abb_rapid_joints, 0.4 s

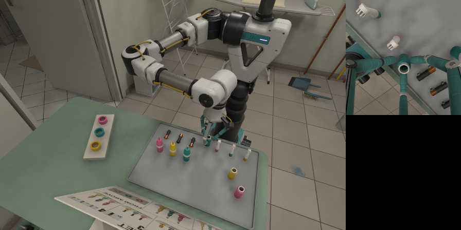R joints 85 30 -84 114 -98 95 -37, 408 -17 48, 0 0 -100, 50 -87 0, 29, tips 0 -22 198, 17 11 198, -18 11 198. Torso joints 270. Base. Camera 913 95 704, -60 -35 -72, -51 86 1
MoveAbsJ [85.4,30.4,-83.6,114.0,-98.2,95.0,-37.1], vmax, fine, tool0;
g_MoveTo 29.3;
Set_thumb [0.0,-22.2,198.2];
Set_index [17.5,10.6,198.1];
Set_middle [-17.6,10.6,198.1];
Set_torso [269.9];
Set_base [0.0,0.0,0.0];

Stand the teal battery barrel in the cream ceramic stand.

MoveAbsJ [85.2,30.5,-83.8,114.1,-98.6,94.7,-37.1], vmax, fine, tool0;
g_MoveTo 25.9;
Set_thumb [0.0,-20.1,199.2];
Set_index [16.3,9.4,199.5];
Set_middle [-16.3,9.4,199.5];
Set_base [0.1,0.1,0.0];
